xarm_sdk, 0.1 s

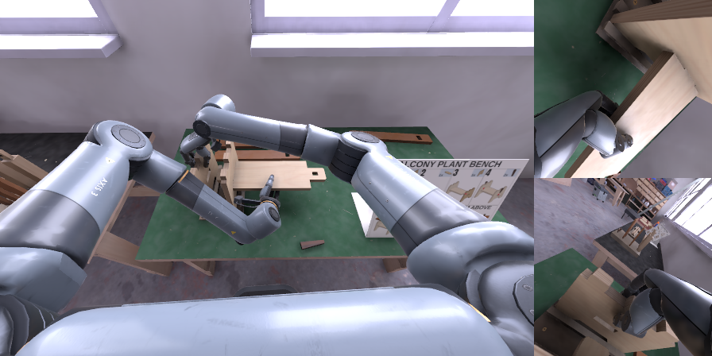R 538 205 971, 0 0 -100, 4 100 0, 12, tips 17 30 123, 25 59 124, 6 59 124, -14 59 121. L 508 -41 895, 96 -29 4, -6 -6 100, 12, tips 17 -32 123, 25 -61 125, 6 -60 124, -14 -59 121. Base. Camera 125 -4 1442, 59 -3 -81, -6 -100 0
right.set_servo_cartesian([538.0, 204.9, 971.1, 179.8, 0.2, 177.9])
right.set_gripper_position(108)
right.move_thumb(16.9, 30.3, 123.0)
right.move_index(24.6, 58.8, 124.3)
right.move_middle(5.6, 59.3, 124.3)
right.move_ring(-13.7, 59.1, 121.1)
left.set_servo_cartesian([508.1, -41.1, 895.4, 87.7, -4.5, 73.3])
left.set_gripper_position(107)
left.move_thumb(17.2, -32.1, 123.1)
left.move_index(24.8, -61.2, 124.6)
left.move_middle(5.6, -60.2, 124.1)
left.move_ring(-13.7, -59.2, 120.8)
base.move(0.0, 0.0, 0.0)

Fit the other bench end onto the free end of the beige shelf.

right.set_servo_cartesian([536.3, 206.0, 1006.9, 179.8, 0.1, 178.4])
right.set_gripper_position(3)
right.move_thumb(19.9, 58.1, 111.6)
right.move_index(23.6, 43.2, 117.8)
right.move_middle(5.6, 51.4, 120.9)
right.move_ring(-13.7, 54.3, 119.3)
left.set_servo_cartesian([507.5, -41.3, 897.0, 87.4, -4.6, 73.3])
left.set_gripper_position(0)
left.move_thumb(18.5, -58.1, 112.8)
left.move_index(23.8, -46.1, 119.4)
left.move_middle(5.6, -49.7, 119.4)
left.move_ring(-13.7, -55.2, 119.6)
